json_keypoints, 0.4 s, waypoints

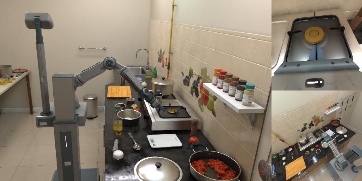R -30 -758 124, -1 -77 -64, -100 2 0, 4. Base. Camera -1747 -296 861, 94 -12 -31, -12 -99 3
{"arm": {"points": [-28.9, -665.5, 200.7, -18.5, -758.2, 124.3, -42.2, -757.7, 124.2]}, "base": [0.0, 0.0, 0.000]}

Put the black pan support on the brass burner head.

{"arm": {"points": [-28.7, -664.7, 186.8, -19.8, -758.2, 111.5, -39.8, -757.9, 111.3]}, "base": [0.0, 0.0, 0.001]}
